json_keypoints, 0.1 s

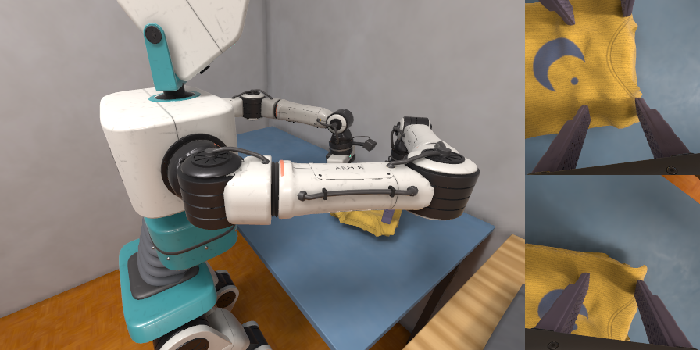R 570 -229 90, 1 0 -100, -91 -42 -1, 64. L 513 -106 89, 8 -16 -98, -91 -42 0, 64. Base. Camera -34 -520 555, 44 75 -50, 85 -52 -4
{"right": {"points": [568.8, -229.2, 210.3, 607.8, -211.3, 90.6, 531.9, -246.5, 89.9]}, "left": {"points": [503.4, -87.2, 207.6, 474.7, -124.1, 89.4, 550.6, -88.7, 89.5]}, "base": [0.0, 0.0, 0.000]}

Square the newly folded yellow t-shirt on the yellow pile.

{"right": {"points": [569.2, -228.6, 231.1, 608.1, -210.7, 111.4, 532.2, -245.9, 110.7]}, "left": {"points": [504.0, -86.5, 227.4, 475.2, -123.2, 109.2, 551.1, -87.9, 109.4]}, "base": [0.1, 0.0, 0.000]}
